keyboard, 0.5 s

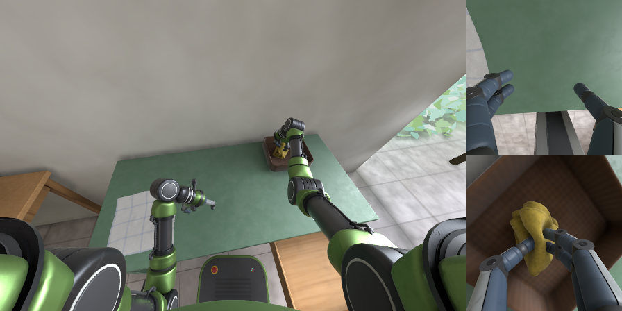R 315 743 643, 34 94 11, 82 -23 -52, 8, tips 0 -20 145, 12 6 147, -12 5 147. L -145 690 243, 3 100 6, 100 -3 5, 89, tips 0 54 145, 12 -53 146, -12 -53 146. Base. Head 0 52. Camera 1636, 0 79 61, 100 0 0

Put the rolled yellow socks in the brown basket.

R> a4 f8 w2 k2 q1 l2 x8
